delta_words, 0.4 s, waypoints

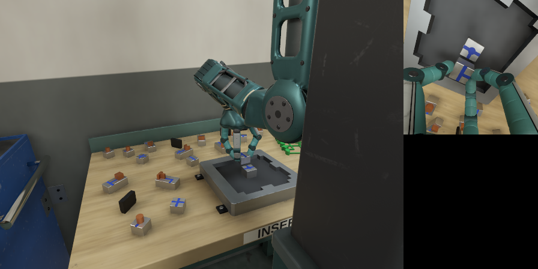R 91 294 587, 2 100 1, -94 3 -34, 21, tips 0 -39 152, 8 4 150, -8 5 150. Base. Camera 366, -2 36 93, 100 5 0

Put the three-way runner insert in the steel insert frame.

R right 1 down 12 near 1 close 15t500512497i498493497m502492497 B500500500
